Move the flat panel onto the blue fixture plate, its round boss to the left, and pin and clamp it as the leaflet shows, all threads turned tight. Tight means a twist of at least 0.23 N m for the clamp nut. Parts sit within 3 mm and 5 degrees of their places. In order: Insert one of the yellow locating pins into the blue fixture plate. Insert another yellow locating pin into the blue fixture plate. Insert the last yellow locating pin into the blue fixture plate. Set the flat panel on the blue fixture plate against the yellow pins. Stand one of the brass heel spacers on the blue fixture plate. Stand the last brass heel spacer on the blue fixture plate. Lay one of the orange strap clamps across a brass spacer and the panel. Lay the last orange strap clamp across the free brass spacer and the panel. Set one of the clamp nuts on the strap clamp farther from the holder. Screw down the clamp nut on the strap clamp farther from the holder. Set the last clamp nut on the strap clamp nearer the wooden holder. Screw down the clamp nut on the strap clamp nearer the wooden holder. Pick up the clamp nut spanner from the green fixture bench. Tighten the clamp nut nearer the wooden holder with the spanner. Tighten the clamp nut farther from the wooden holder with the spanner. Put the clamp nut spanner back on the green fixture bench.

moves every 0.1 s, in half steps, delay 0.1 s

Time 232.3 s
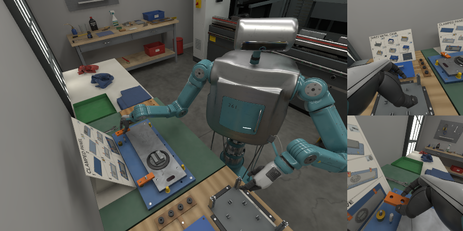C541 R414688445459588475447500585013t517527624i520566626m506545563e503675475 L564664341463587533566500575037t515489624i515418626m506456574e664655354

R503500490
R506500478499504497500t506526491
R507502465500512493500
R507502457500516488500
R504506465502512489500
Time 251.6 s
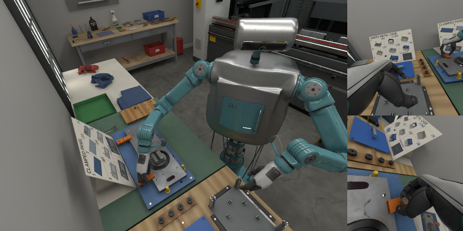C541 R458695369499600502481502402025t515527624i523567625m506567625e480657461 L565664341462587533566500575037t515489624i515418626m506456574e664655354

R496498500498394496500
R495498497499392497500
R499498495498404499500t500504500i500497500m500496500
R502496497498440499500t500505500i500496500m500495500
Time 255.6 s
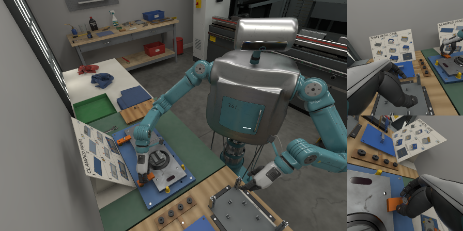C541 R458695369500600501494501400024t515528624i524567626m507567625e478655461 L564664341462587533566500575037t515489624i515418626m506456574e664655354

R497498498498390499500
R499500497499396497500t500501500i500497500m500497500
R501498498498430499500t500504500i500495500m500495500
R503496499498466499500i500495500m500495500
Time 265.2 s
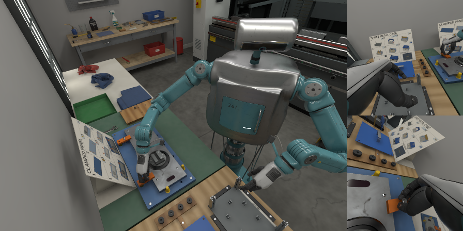C541 R458695369501600501470501405008t516535623i524554625m506563626e476652462 L565664341463587533566500575037t515489624i515418626m506456574e664655354

R500502504502620501500t500507498i498494498
R501502505502624501500m500489495
R501502505502626501500
R503502507502626501500i498493497m499489495
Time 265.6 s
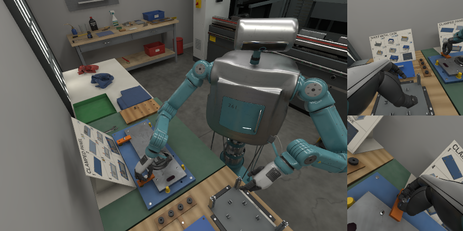C541 R458695368501600499408501460008t516536623i524555626m507563627e485661453 L564664341463587533566500575037t515489624i515418626m506456574e664655354

R505502508504626500500m499488495
R505502508504622500500i498494498
R507502509504616500500
R509500508504592500500t499504499i499497499m499495498
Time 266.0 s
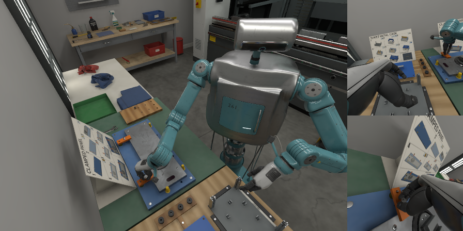C541 R457695368500600498411501545008t517535623i524556626m507561626e498659430 L564664341463587533566500575037t515489624i515418626m506456574e663655354

R512500507504552498500t499501500i500499500m500501501
R510502506503496499500t499500499i500500499m500503500
R507502504503442499500t499499500i499499499m500503500
R504502505501406498500t499498500i499499499m500503500e468558588
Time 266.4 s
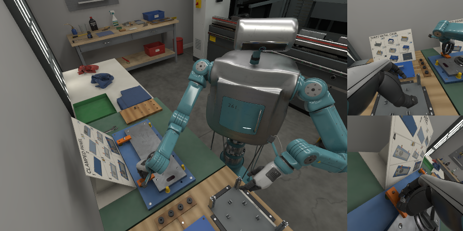C541 R458695368500600499423500563013t518534624i525560627m507562626e502653420 L564664341463587533566500575037t515489624i515418626m506456574e664655354

R504502505501394498500t499498500i499499499m500503500
R505502503500392500500t498494500i499506499m500504500
R504500500500392500500t498495500i499506498m500502499e450514600
R502500501498392499500t499497500i499504498
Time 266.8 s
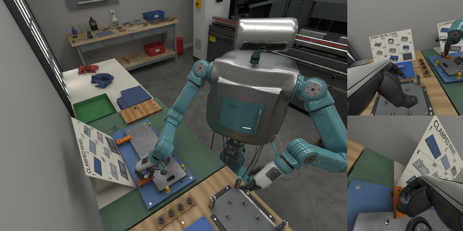C541 R458695369500600500400500493022t516529624i524566626m507567626e494663439 L564664341462587533566500575037t515489624i515418626m506456574e664655354

R499500502498394499500i499501498
R497500501498394499500t499500501i500499500
R497498501499394497500
R497498501499394497500
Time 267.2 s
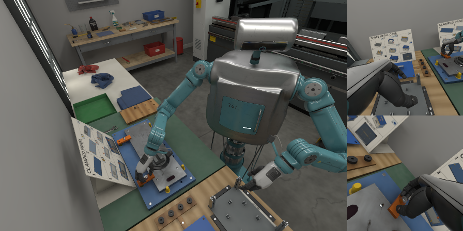C541 R459695369500600501434500425025t515527624i524567625m507567625e484661457 L565664341462587533566500575037t515489624i515418626m506456574e664655354

R497498498498394499500i500499501m500499500
R496500500498396499500m499498500
R496498500498398499500
R497498498498414499500t500506500i500496500m500495500
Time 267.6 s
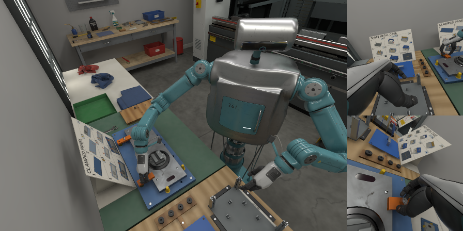C541 R458695369499600501504501400024t515528625i524566626m506566626e476652462 L565664341462587533566500575037t515489624i515418626m506456574e664655354

R499498497498450499500i500494500m500494500
R500500500499480497500t500506500i500494500m500494500
R500500500501494498500i500494500m500499500
Rt500501499i500494499
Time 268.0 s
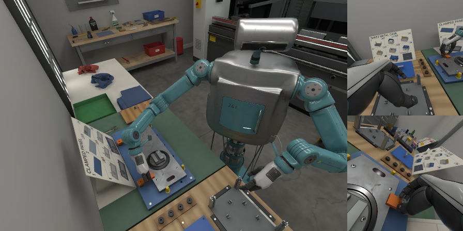C541 R458695369501600500535500407014t515532625i524560626m506562626e475649456 L565664341463587533566500575037t515489624i515418626m506456574e664655354

Ri500494500
Ri500494500
Ri500494500
Rt500505499i499498499m500496499
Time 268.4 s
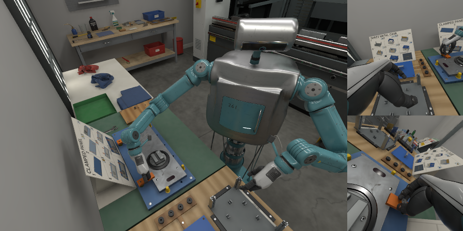C541 R458695369501600500536500407012t515532624i524554626m506563626e475649455 L565664341462587533566500575037t515489624i515418626m506456574e664655354

R499500502500520500500t501510497i499498498m500494497
R499502502502560501500t501515496i498497498m500492497e507522539
R499500502502590501500t501511497i499498498m500493497
R499500502499604502500i499497499m500492497
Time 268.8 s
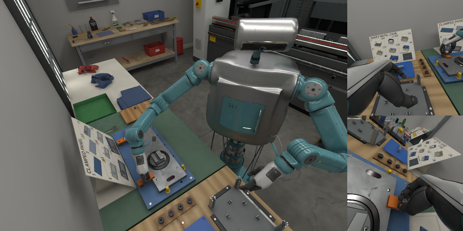C541 R458695369500600501509501400006t516536623i523552625m506562626e476651458 L565664341462587533566500575037t515489624i515418626m506456574e664655354

R499500502500606500500t500508497m499490496
R499500502500612500500e540544480
R498502503500618500500t499507498
R498502503502622501500i499496498
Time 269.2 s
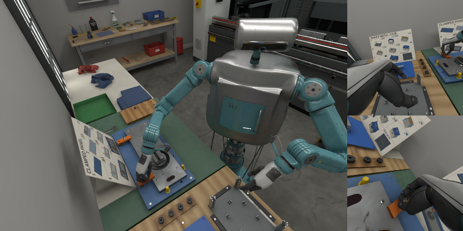C541 R459695368501600500437500423005t516538623i524553625m506564626e481658460 L565664341463587533566500575037t515489624i515418626m506456574e664655354

R499502506503624499500m500490496
R500502507504624500500
R500502507504622500500t498506498
R504500509504596500500
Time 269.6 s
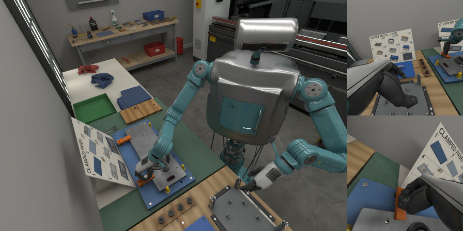C541 R458695367500600499400500510005t517538623i524552625m506563626e496662437 L564664341463587533566500575037t515489624i515418626m506456574e664655354

R506500510504564500500i499497499e521478445
R506500513503534499500t497506498m499489495
R506500513m499488495
Ri498496498
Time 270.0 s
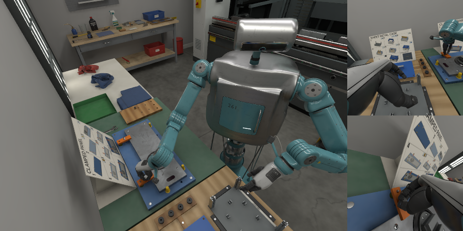C541 R458695367499600498408500538005t517538623i524553625m506563626e498659429 L564664341463587533566500575037t515489624i515418626m506456574e663656354

Rt500509497i498495498m500491497
hold
Rt500505498i499497499m500494498
Rt499500500i500499500m500499500
Rt499499500i500501500m500500499
Rt499498500m500501499
Rt499497500i499501499m500501499
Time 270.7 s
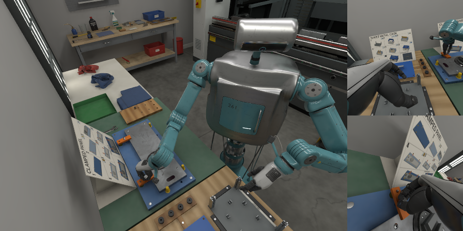C541 R458695367499600498408500539007t517538624i526554625m506565627e499659429 L564664341463587533566500575037t515489624i515418626m506456574e664655354

Rt499497500i499501499m499502499
Rt499492501i499510500m499506500
Rt499492501i497513500m500506500
Ri497514500m501502500
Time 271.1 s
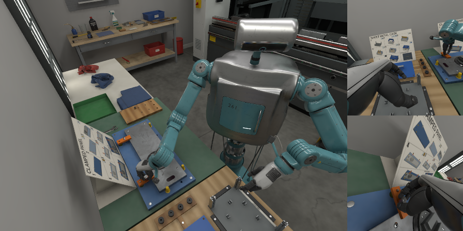C541 R459695367499600498408500538015t516533624i526558625m506568625e499659429 L564664341463587533566500575037t515489624i515418626m506456574e664655354

Rm501498499
R501500498i499500500m500496500
Rt500499500i500497500m500497500
R501498498501500498500
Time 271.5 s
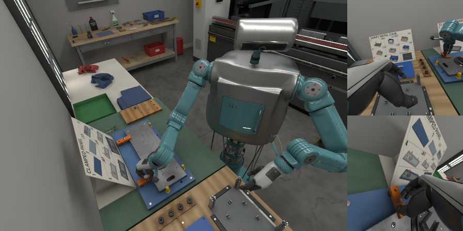C541 R458695369500600500408500539027t516527624i523570625m506569625e499659430 L564664341463587533566500575037t515489624i515418626m506456574e664656354

hold
R500494500
R500484500
R500472504
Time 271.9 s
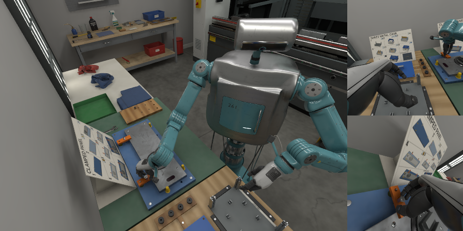C541 R459694369500600500408500539026t516527624i523568625m506568625e498659429 L565664341463587533566500575037t515489624i515418626m506456574e664656354

R498460508e504500498
R493458524499500502500e529520499
R486466555496502502500e546544516
R477480593493504503500e543558544
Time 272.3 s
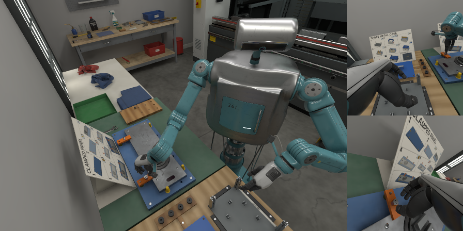C541 R458687371500600499408500539026t516527624i523568625m506568625e500660429 L564664341463587533566500575037t515489624i515418626m506456574e664655354

R468488621487506506500e523560579
R464494635483508509500
R464498639479508511500
R467502638476508513500e536548612
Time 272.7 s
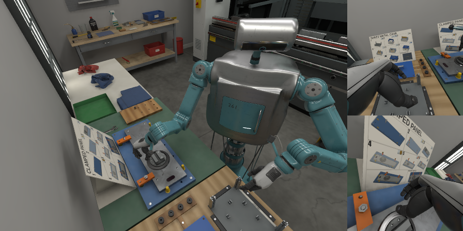C541 R452684393496599490409501542026t516527624i523568625m506568625e506672444 L564664341462587533566500575037t515489624i515418626m506456574e664655354

R467504638472508516500e552542608
R467506638475510515500
R467506638478510513500
R466506636484510511500
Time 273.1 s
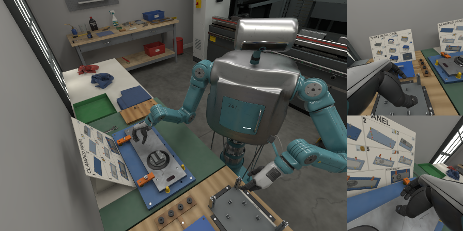C541 R445684421485595471412501547026t516527624i523568625m506568625e515681467 L565664341462587533566500575037t515489624i515418626m506456574e664656354

R465508633490510508500
R465508633498510503500
R463510632507510497500e500484570
R462510631515510490500
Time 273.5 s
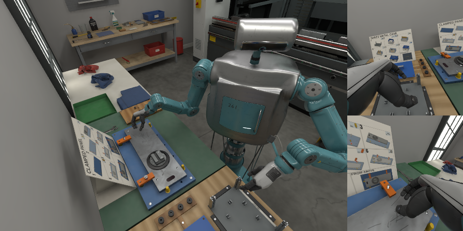C541 R437685449478591465415500553026t516527624i523568625m506568625e522681485 L565664341462587533566500575037t515489624i515418626m506456574e664655354

R463510629522510487500
R463510629524510484500
R461512628526508480500
R462512626526508480500
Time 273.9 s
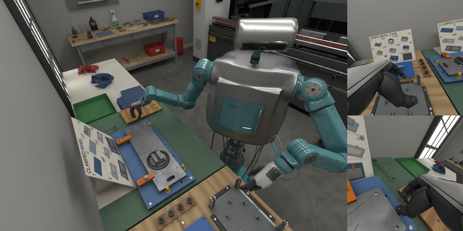C541 R429688477485596478419500558026t516527624i523568625m506568625e517676497 L565664341462587533566500575037t515489624i515418626m506456574e664655354

R463516625524508484500e469462549
R465516621520506486500
R470518610515504490500
R475518592510504494500
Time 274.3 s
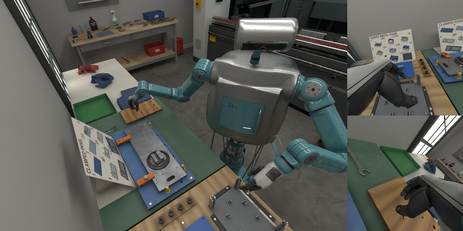C541 R422691504497600495422501562026t516527624i523568625m506568625e510668507 L565664341462587533566500575037t515489624i515418626m506456574e664655354

R480518572507504497500
R484516554
R491516534
R496510519
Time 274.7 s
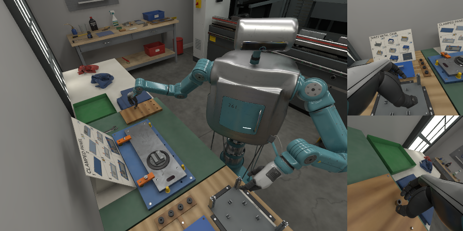C541 R418695520501600499423501564026t516527624i523568625m506568625e507665511 L565664341462587533566500575037t515489624i515418626m506456574e664655354

R498506508502502501500
R499502502
hold
hold
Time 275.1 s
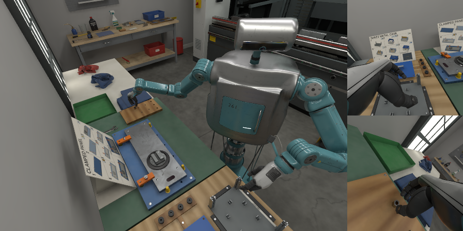C541 R417696523500600500424500565026t516527624i523568625m506568625e507664511 L565664341463587533566500575037t515489624i515418626m506456574e664655354

hold
hold
hold
R501498498
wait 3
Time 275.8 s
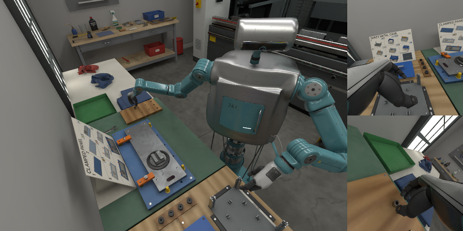C541 R417696523500600500424500565026t516527624i523568625m506568625e507665511 L565664341462587533566500575037t515489624i515418626m506456574e664655354

R498508499
R499518497500498500500
R499528497
R498532499t500502500i500499501m500497500
R500526500t500505500i500497501m500495500
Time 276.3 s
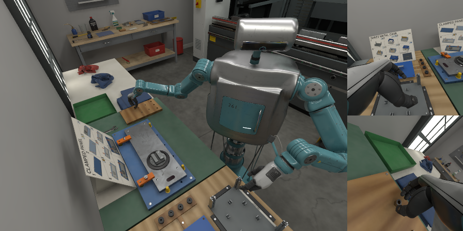C541 R417699522500600500423500564026t516527624i523568625m506568625e508665510 L565664341463587533566500575037t515489624i515418626m506456574e664655354

R500516500i500496500m500495500
R500508500t499504500i500494500m500495500
Rt499504500i500494500m500495500
Rt500504500i500494500m500495500
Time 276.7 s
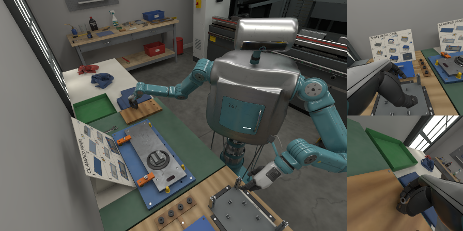C541 R417703522500600500423500564017t515532624i523564626m506562625e508666509 L565664341463587533566500575037t515489624i515418626m506456574e664655354

Rt500499500m500494500
Rt501507498i500496498m500497498
Rt502515495i499493497m500496497
Rt502522492i498491497m499494496
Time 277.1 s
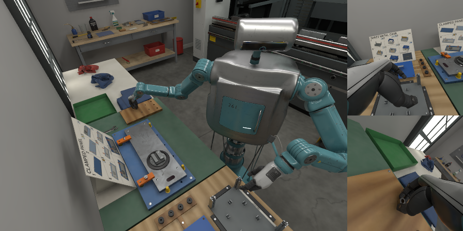C541 R417703522500600500423500564012t515531625i524559626m506557626e508666509 L565664341463587533566500575037t515489624i515418626m506456574e664655354

Rt502519493i498490497
Ri498488496m500494497
R500494500
R500484500
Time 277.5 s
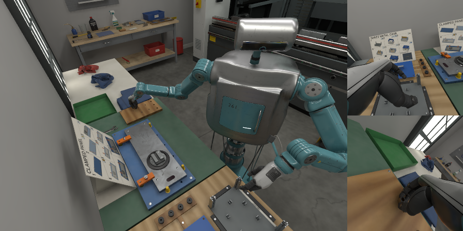C541 R417703522500600500423500564008t514536623i524561626m506557624e508666509 L565664341463587533566500575037t515489624i515418626m506456574e664655354

R500468496500496500500
R500454488499490502500t503511497i498490497m499496499
R498448464492476505500
R497454431486456508500e511496513
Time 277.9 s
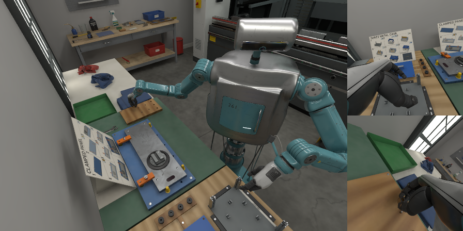C541 R417697521500600500421500562008t515536623i525561626m506557624e508665510 L564664341463587533566500575037t515489624i515418626m506456574e664655354

R495464406475438511500t503513495e513498513
R493474398465426512500t503515495i497489496m500496498
R489480398460420509500t503517494m500495498
R489486398461416503500t503517494i497487495m500495497
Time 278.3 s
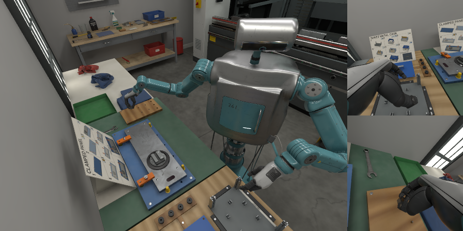C541 R416689503496598483403501525008t515535624i525560626m506556625e510665513 L565664341463587533566500575037t515489624i515418626m506456574e664655354

R487488397470412499500
R486488391484408500500
R488488388500408504500
R489490389516410512500
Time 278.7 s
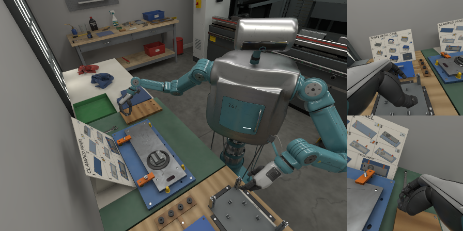C541 R414686478516593468410500456008t515535624i524560626m506556624e494656510 L564664341462587533566500575037t515489624i515418626m506456574e664655354

R492492388523414523500
R495494388527418532500
R497500389522424537500
R497504396515434534500
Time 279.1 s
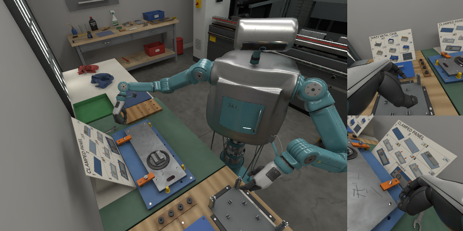C541 R412685458514599491446500416008t515535624i524560626m506556624e483649504 L564664341463587533566500575037t515489624i515418626m506456574e664655354

R498508410508448526500
R496512428504462516500
R496512449501474510500
R498512468500484504500
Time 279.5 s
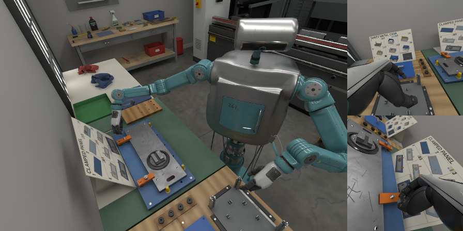C541 R411686440496600502483501401008t515535624i524560626m506556624e477647494 L565664341463587533566500575037t515489624i515418626m506456574e664655354

R500510484
Rt504518494i497487495m500496499
R501502498499500502500
R500500500
